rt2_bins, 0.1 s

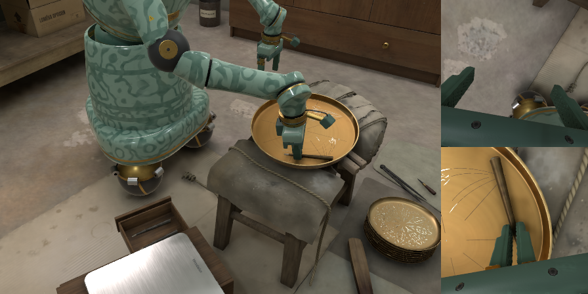R 627 -87 355, 12 21 -97, 31 -94 -17, 8. L 346 295 349, 0 0 -100, 0 -100 0, 110. Camera 874 -867 991, -42 67 -61, 84 54 0

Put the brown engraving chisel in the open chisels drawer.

0 128 128 128 128 128 128 254 128 128 128 128 128 128 0
